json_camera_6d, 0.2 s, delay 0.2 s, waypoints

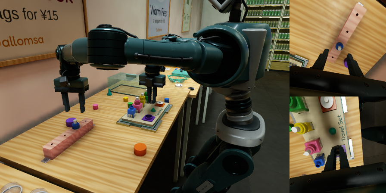R 34 16 869, 0 93 37, 93 14 -35, 10. L -269 47 721, 0 94 35, -99 -5 11, 51. Base. Camera 1283, 1 -93 -36
{"right": {"position": [0.034, 0.016, 0.869], "rotation": [0.377, -0.339, 0.862, 0.926, 0.140, -0.350], "gripper": 0.010}, "left": {"position": [-0.269, 0.047, 0.721], "rotation": [-0.121, 0.344, -0.931, -0.993, -0.046, 0.112], "gripper": 0.051}, "base": [0.000, 0.000, 0.000]}

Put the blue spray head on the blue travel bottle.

{"right": {"position": [0.020, 0.053, 0.845], "rotation": [0.377, -0.329, 0.866, 0.926, 0.141, -0.350], "gripper": 0.007}, "left": {"position": [-0.273, 0.071, 0.725], "rotation": [-0.016, 0.342, -0.940, -1.000, -0.017, 0.011], "gripper": 0.051}, "base": [0.000, 0.000, 0.000]}
